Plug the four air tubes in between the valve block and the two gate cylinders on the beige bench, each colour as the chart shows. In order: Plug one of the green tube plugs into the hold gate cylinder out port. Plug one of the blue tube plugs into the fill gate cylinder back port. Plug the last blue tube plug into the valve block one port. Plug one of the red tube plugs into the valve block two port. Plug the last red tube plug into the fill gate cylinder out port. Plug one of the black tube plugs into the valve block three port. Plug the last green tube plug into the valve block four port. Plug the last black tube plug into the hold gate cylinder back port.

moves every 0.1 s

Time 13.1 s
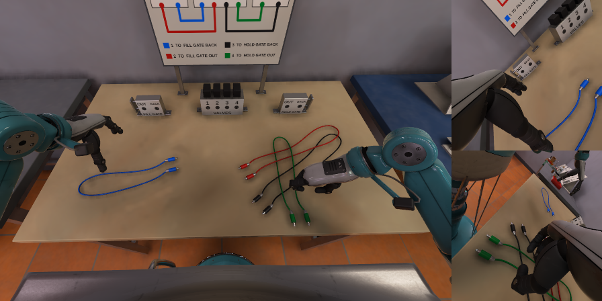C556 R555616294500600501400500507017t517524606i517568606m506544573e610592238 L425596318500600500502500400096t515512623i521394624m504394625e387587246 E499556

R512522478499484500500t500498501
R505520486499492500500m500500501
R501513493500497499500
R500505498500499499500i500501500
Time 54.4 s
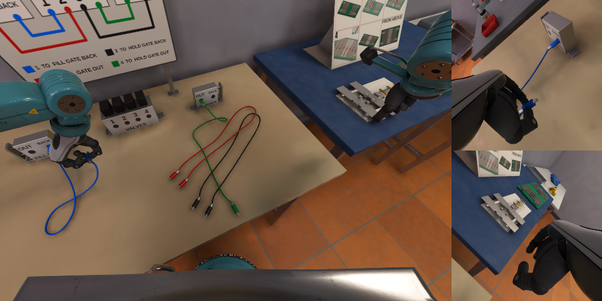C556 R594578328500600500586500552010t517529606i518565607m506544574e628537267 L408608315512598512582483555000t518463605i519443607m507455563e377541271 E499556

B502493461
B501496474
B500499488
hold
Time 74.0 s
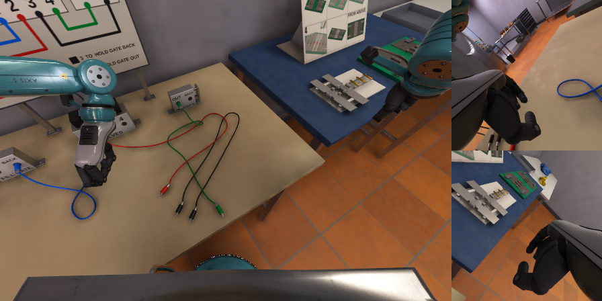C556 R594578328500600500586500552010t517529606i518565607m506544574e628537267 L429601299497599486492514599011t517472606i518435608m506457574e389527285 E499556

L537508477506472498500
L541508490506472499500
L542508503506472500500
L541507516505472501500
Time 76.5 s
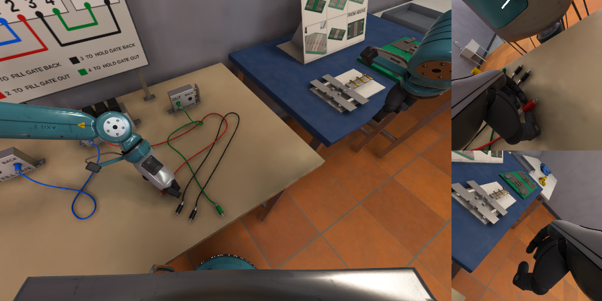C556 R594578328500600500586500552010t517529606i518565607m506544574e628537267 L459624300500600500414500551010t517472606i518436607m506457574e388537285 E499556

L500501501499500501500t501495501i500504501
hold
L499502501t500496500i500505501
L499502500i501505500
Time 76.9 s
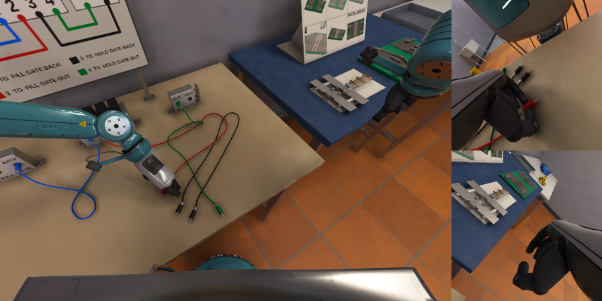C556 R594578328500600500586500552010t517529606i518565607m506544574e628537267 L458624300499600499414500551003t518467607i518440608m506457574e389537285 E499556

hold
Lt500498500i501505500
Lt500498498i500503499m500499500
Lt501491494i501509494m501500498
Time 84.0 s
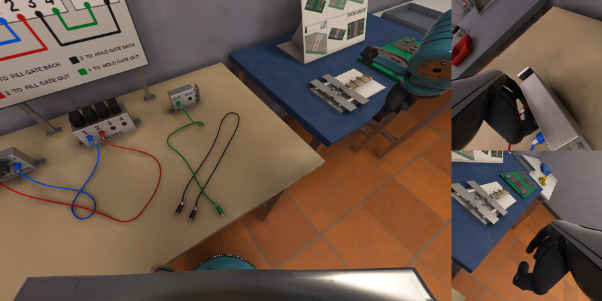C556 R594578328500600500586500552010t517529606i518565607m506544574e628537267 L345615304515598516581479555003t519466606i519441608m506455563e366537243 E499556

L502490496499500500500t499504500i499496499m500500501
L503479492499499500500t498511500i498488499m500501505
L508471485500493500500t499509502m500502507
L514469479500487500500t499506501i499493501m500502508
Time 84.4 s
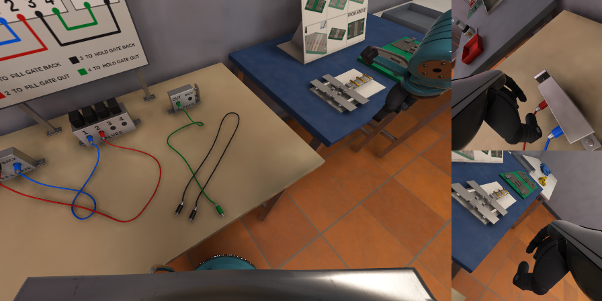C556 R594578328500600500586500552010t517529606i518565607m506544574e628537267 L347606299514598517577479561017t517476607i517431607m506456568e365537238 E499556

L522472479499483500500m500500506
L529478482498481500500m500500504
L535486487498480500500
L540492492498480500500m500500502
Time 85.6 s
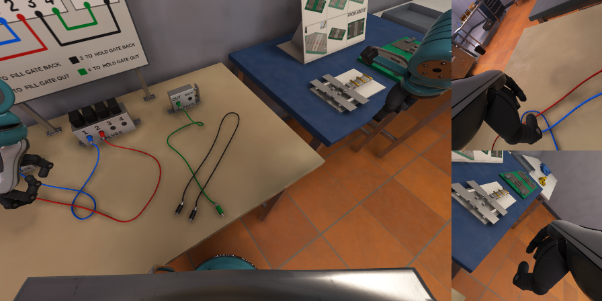C556 R594577327500600500586500552010t517529606i518565607m506544574e628537267 L396599293498599513505487599017t517476607i517430608m506456574e368532251 E499556

L543504502497480498500
L543504502497480498500
L543504503497481498500
L543504502497481498500
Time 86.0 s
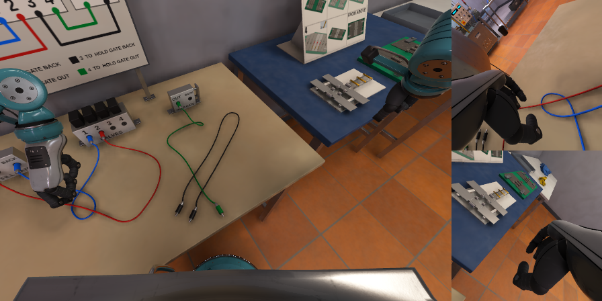C556 R594577327500600500586500552010t517529606i518565607m506544574e628537267 L414600293496600509478491597017t517476607i517430608m506456574e371532261 E499556

L543504502497480498500
L543504502498480497500
L543504502498480497500e511500518
L543505502498480498500
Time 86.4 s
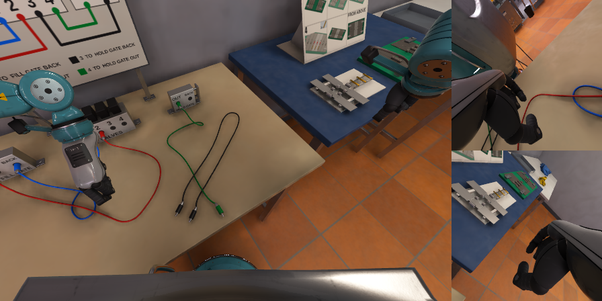C556 R594577327500600500586500552010t517529606i518565607m506544574e628537267 L432602294496600504451495587017t517476607i517430608m506456574e375532269 E499556

L543504503498480498500
L543504502499480497500
L543504501499480497500
L543505501499480497500
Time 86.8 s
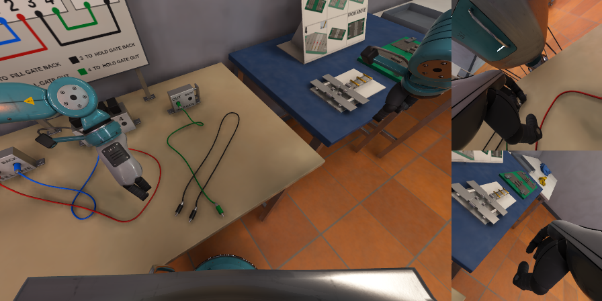C556 R594577327500600500586500552010t517529606i518565607m506544574e628537267 L450604295498600501428498569017t517476607i517430608m506456574e380533275 E499556

L543506501499481498500
L542509501500481498500e514501516
L540514499500480498500e513500515
L535519496500481498500e513504514
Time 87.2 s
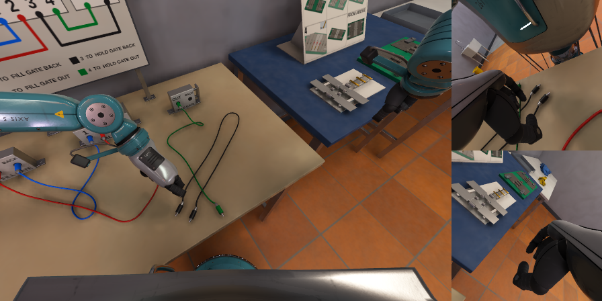C556 R594578328500600500586500552010t517529606i518565607m506544574e628537267 L467608294499600500412499547017t517476607i517430608m506456574e386534282 E499556

L522522494500486499500
L509522492500492499500
L502515494
hold
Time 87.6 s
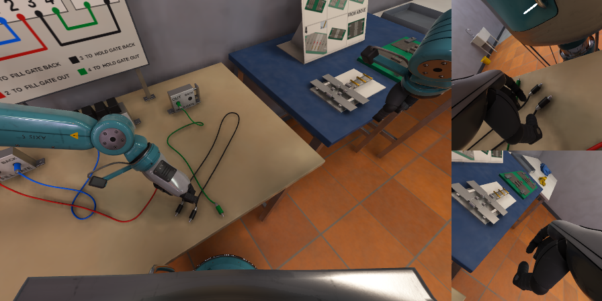C556 R594577327500600500586500552010t517529606i518565607m506544574e628537267 L470615292500600500407500537017t517476607i517430608m506456574e388537284 E499556

hold
hold
Lt499505500i499495500
L499501500t499508500i499492499
L497502498500499500500t499507500
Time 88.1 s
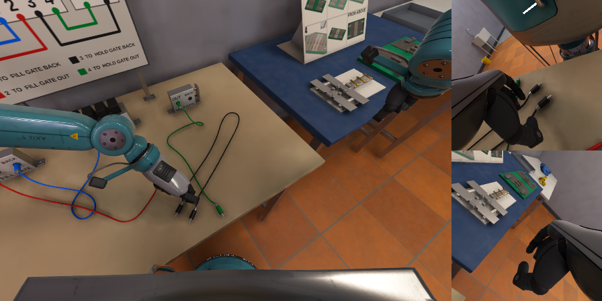C556 R594577327500600500586500552010t517529606i518565607m506544574e628537267 L470616292500600500407500537025t516481607i516425608m506456574e388537284 E499556

L494503496500498500500
L491504493500497500500t500501500i500499500
L489507492501497500500
L491510493500497500500
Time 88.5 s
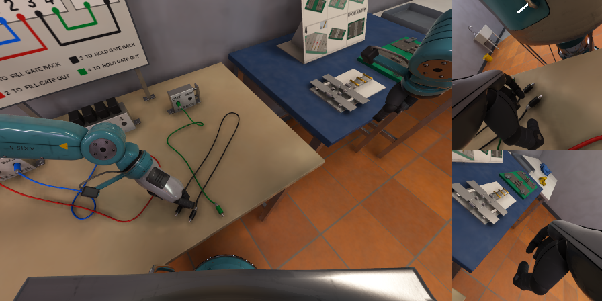C556 R594577327500600500586500552010t517529606i518565607m506544574e628537267 L466618289500600501406500534029t516483607i516423607m506456574e385537281 E499556

L496511496
L498510499
L499507501
L497503501
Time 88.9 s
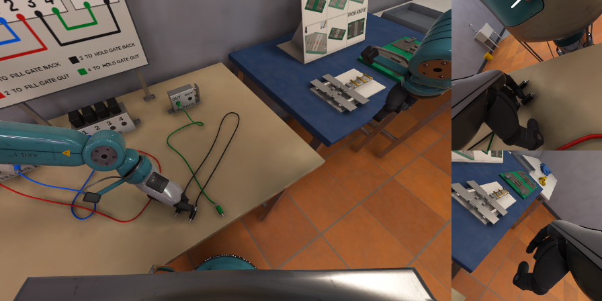C556 R594577327500600500586500552010t517529606i518565607m506544574e628537267 L465622288500600500405500533029t516483607i516423607m506456574e384539280 E499556

L495501502
L493500503
L492500503
L493500502
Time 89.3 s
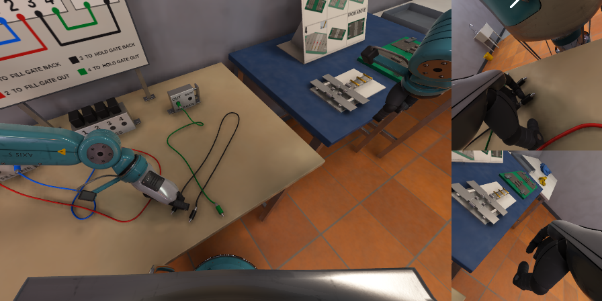C556 R594577327500600500586500552010t517529606i518565607m506544574e628537267 L462622289500600500405500533029t516483607i516423607m506456574e382540278 E499556

L495500502
L500501500
L505503498
L505505498
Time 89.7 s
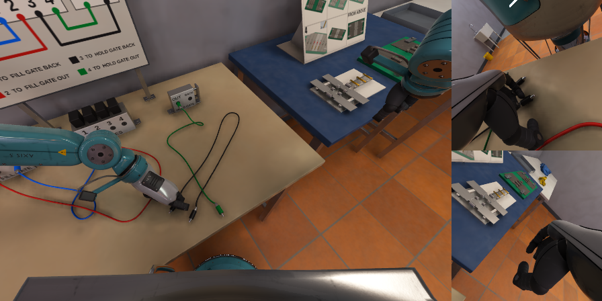C556 R594577327500600500586500552010t517529606i518565607m506544574e628537267 L463623289500600500405500533029t516483607i516423607m506456574e382540278 E499556

L503506499
hold
hold
hold
Lt501495500i501505501
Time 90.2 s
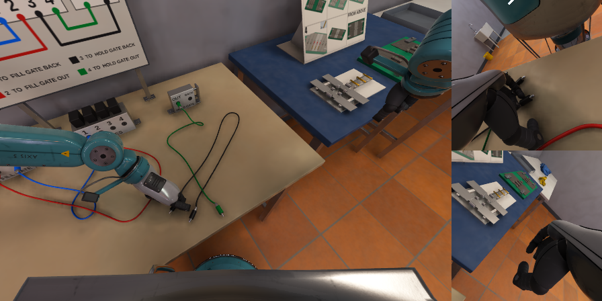C556 R594577327500600500586500552010t517529606i518565607m506544574e628537267 L463623289500600500405500532028t516483607i516423607m506456574e383540279 E499556

L500503500
L500503500499500500500
Lt500497500i500505500
Lt500498500i500505500
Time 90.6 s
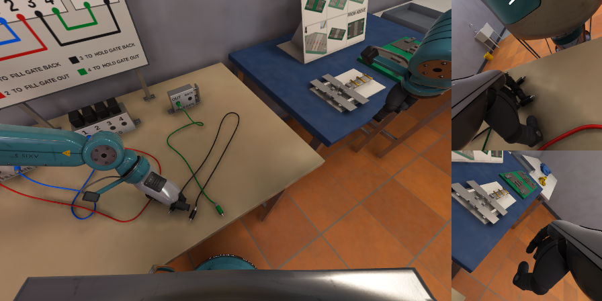C556 R594577327500600500586500552010t517529606i518565607m506544574e628537267 L464623289500600500405500532021t517478606i517429607m506456574e383541279 E499556

hold
Lt500498500i500504501
Lt501496500i501504501
Li501504501
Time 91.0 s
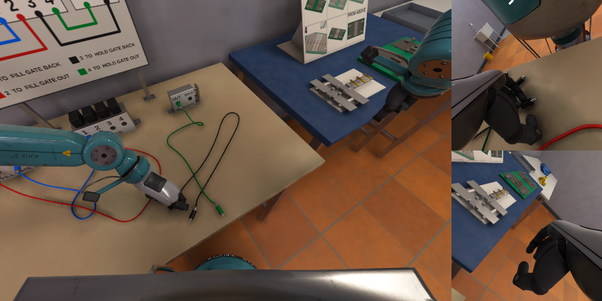C556 R594577327500600500586500552010t517529606i518565607m506544574e628537267 L463624289500600500405500532015t517476606i518434607m506456574e383541279 E499556

Lt501496500i501504500
Lt500497500i500504500
Lt500497501i500504501
Lt500497501i500504501
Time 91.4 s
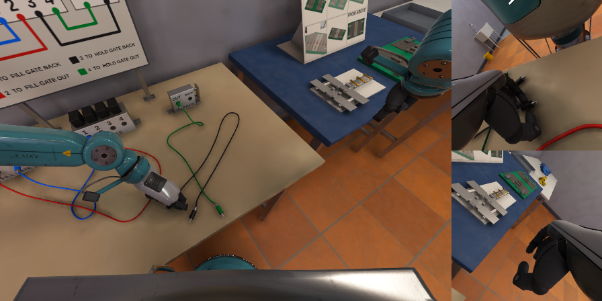C556 R594577327500600500586500552010t517529606i518565607m506544574e628537267 L463624289500600500405500532010t517472606i518438607m507456574e383541279 E499556

Lt500496500i500504501
Lt500496500i500504501
Lt500496500i500505501
Lt501496500
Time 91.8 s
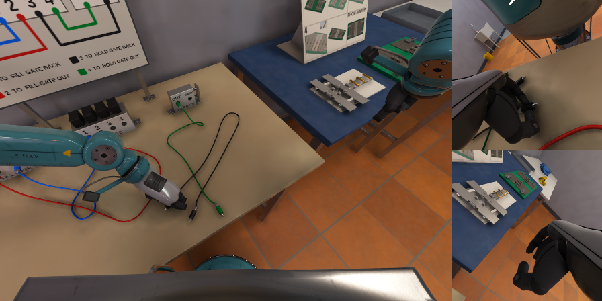C556 R594577327500600500586500552010t517529606i518565607m506544574e628537267 L464623289500600500405500532004t517468607i518442608m507456574e383541279 E499556

L499501500t501501500i500501500
L498493500501503500500t501494496i501506496m500500498
L498484500501507500500t502486492i503513491m500500497
L496478503500515500500t502480489i504517488m500500497
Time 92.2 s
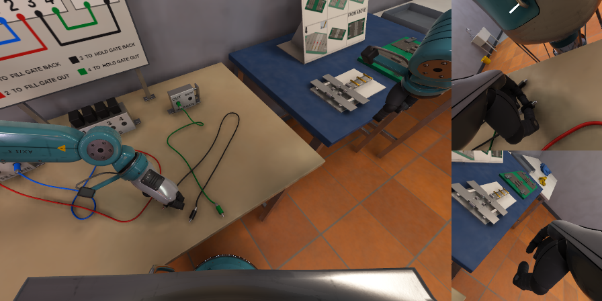C556 R594577327500600500586500552010t517529606i518565607m506544574e628537267 L463619289500600500408500539000t518465605i519444607m507456572e383539279 E499556

L492478507499523499500t502483491m500500497
L488483511498527498500t502482491i504518489m500500497
L484487514497528498500m500500497
L482491515497528498500i504518488m500500497
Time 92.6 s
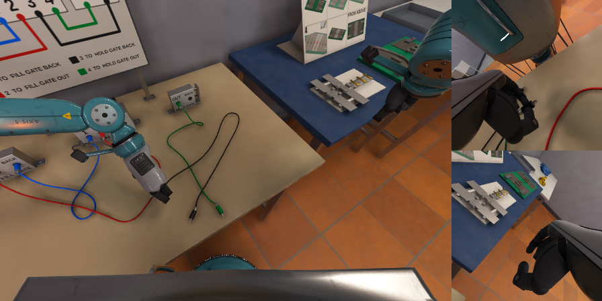C556 R594577327500600500586500552010t517529606i518565607m506544574e628537267 L457612294503600497430504572000t518465605i519444608m507456569e385538281 E499556

L482494516496528498500m500500497
L481496517495528499500
L481497517495528499500m500500497e522499519
L481499517495528500500e524499519
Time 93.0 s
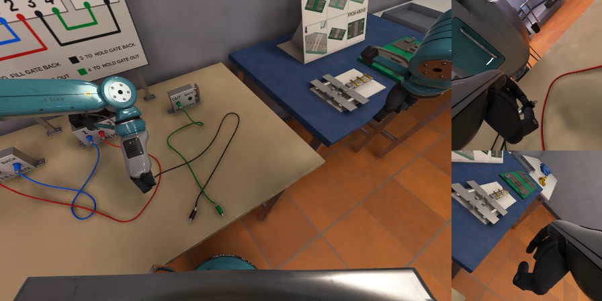C556 R594577327500600500586500552010t517529606i518565607m506544574e628537267 L449610301503599489465512593000t518465605i519444608m507456566e392539288 E499556

L481500517494528501500e526501519
L481501517494528501500t501483490i504518487m500499498
L482501518494528502500
L482501517495528503500
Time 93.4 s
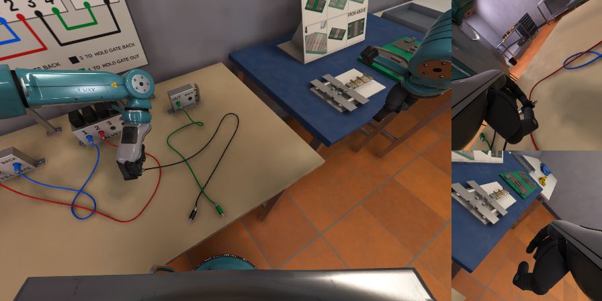C556 R594577327500600500586500552010t517529606i518565607m506544574e628537267 L441610308496598479505521598000t518464605i519444608m507455563e403540295 E499556

L482501517495528503500e527496513
L481501517496528503500e526491512
L481500517497528504500e523492510
L481500516497529504500
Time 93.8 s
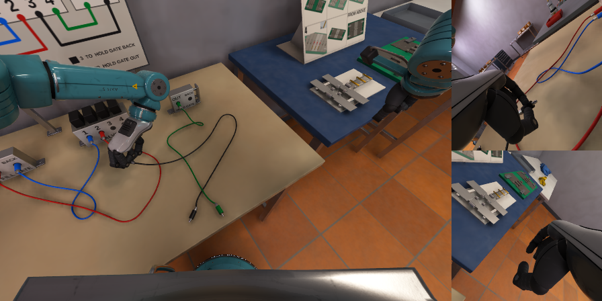C556 R594578328500600500586500552010t517529606i518565607m506544574e628537267 L433610315483596477542528586000t518464605i519444608m507455563e413538300 E499556

L481501516498529504500
L481501516499529503500
L482500515499528502500
L485500512500523502500
